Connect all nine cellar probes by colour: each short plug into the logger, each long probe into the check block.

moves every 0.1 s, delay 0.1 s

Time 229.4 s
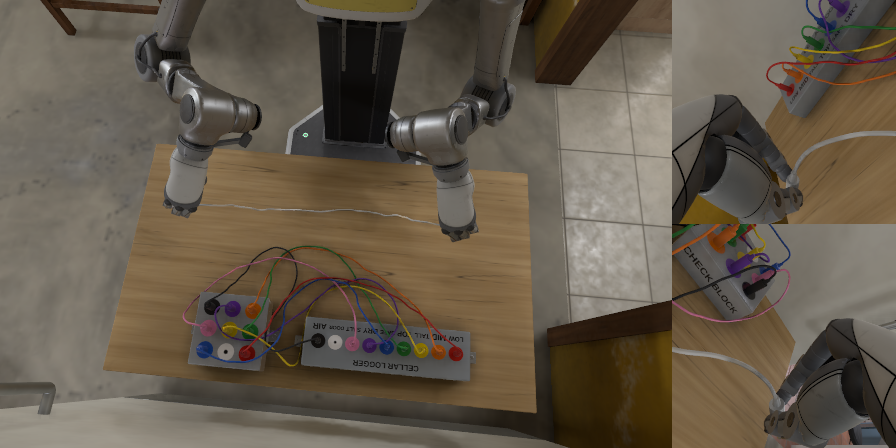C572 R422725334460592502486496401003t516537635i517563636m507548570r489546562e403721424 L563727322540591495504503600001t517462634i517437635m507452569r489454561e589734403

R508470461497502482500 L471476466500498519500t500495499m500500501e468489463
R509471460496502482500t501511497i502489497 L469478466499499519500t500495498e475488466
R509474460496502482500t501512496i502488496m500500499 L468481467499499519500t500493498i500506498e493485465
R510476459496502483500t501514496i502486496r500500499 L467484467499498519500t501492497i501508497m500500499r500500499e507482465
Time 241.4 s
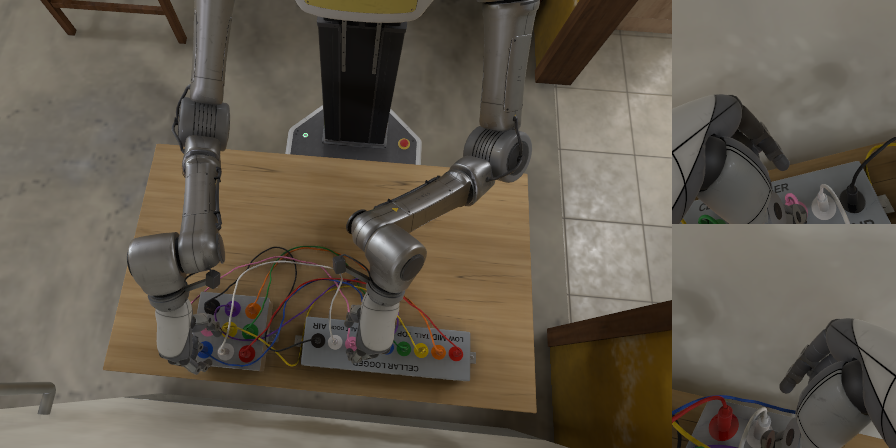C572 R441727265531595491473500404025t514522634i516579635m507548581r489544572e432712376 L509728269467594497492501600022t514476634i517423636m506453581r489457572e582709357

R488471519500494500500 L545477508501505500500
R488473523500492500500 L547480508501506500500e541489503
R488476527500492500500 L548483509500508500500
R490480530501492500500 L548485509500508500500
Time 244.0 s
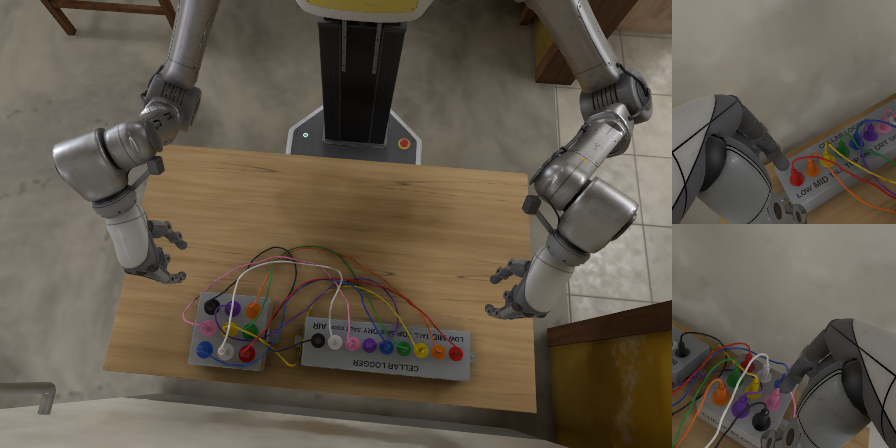C572 R431703301532595501504500400024t514523634i516579635m507547581r489544572e414715391 L571707286468595507524500597022t514476634i517423636m506453581r489457572e636696376

done
